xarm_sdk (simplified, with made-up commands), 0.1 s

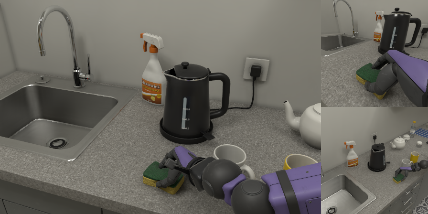R 515 -102 27, 62 -5 -79, 17 -97 20, 43, tips 17 14 122, 21 71 123, 4 74 123, -13 68 120, -27 68 107. Base. Camera 342 447 541, 27 -83 -48, -95 -31 0
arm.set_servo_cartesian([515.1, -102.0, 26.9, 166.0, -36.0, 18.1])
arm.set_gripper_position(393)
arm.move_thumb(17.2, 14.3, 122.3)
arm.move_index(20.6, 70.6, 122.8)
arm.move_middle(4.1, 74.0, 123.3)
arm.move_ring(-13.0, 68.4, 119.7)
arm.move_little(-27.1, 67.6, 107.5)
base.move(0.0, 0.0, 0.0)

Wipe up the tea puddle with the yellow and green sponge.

arm.set_servo_cartesian([527.4, -96.8, 24.8, 166.2, -35.7, 18.1])
arm.set_gripper_position(255)
arm.move_thumb(14.9, 18.0, 122.1)
arm.move_index(20.3, 69.7, 122.6)
arm.move_middle(4.3, 70.6, 122.5)
arm.move_ring(-12.8, 65.4, 119.1)
arm.move_little(-27.1, 67.3, 107.4)
base.move(-0.1, 0.0, 0.0)
